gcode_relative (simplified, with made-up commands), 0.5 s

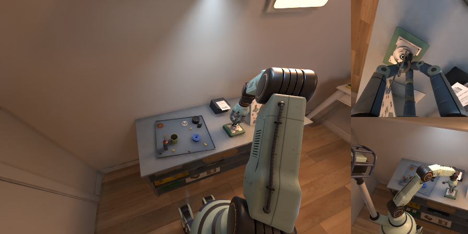R 429 -372 886, -6 -1 -100, 100 -3 -6, 5, tips 0 -12 147, 9 5 146, -8 5 146. Base. Camera 48 187 1515, 64 -20 -74, -30 -95 0

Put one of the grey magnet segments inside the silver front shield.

G91 G1 X0.0 Y0.0 Z3.5 A0.0 B0.0 C0.0 S9.3
M100 (thumb) 0.0 -4.8 1.1
M100 (index) 3.0 2.1 0.5
M100 (middle) -3.1 2.6 0.6
